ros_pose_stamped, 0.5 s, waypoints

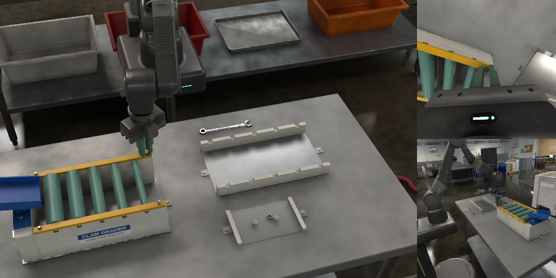R 530 -147 135, 0 0 -100, -41 91 0, 12. Base. Camera 1532 -278 1167, -68 21 -70, 28 96 2
pose: {position: {x: 0.5300, y: -0.1470, z: 0.1345}, orientation: {x: 0.210, y: -0.978, z: 0.001, w: 0.000}}
gripper: {position: 0.0120}
base: {forward: 0.0000, left: 0.0000, turn_left: 0.000}

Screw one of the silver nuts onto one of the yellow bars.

pose: {position: {x: 0.5299, y: -0.1468, z: 0.1328}, orientation: {x: -0.328, y: -0.945, z: 0.001, w: 0.001}}
gripper: {position: 0.0000}
base: {forward: 0.0001, left: -0.0002, turn_left: 0.000}
